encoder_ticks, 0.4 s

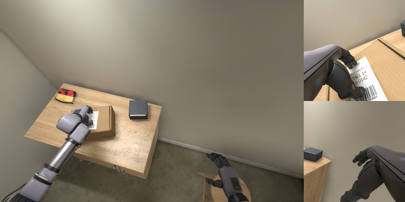R joints -25 7 131 39 -47 -13, 390 -178 1073, 31 44 -84, 89 18 42, 88, tips 15 -4 125, 25 98 125, 5 99 126, -15 98 122, -38 93 108. L joints -10 30 96 5 -52 41, 439 495 978, 5 3 -100, -88 -48 -6, 59, tips 15 -10 124, 24 -84 125, 5 -83 125, -11 -40 66, -27 -38 59. Torso joints 747. Base. Camera 224 24 1765, 49 18 -85, 35 -94 0
1762,2130,3536,2491,1513,1903,88,15,-4,125,25,98,125,5,99,126,-15,98,122,-38,93,108,1935,2394,3140,2101,1454,2518,59,15,-10,124,24,-84,125,5,-83,125,-11,-40,66,-27,-38,59,747,0,0,2048

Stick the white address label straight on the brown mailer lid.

1762,2128,3537,2491,1511,1903,88,15,-5,125,25,98,125,5,99,126,-15,99,122,-38,96,106,1898,2425,3198,2091,1443,2562,66,16,-4,125,24,-89,125,5,-89,125,-11,-40,66,-27,-38,59,746,0,0,2048
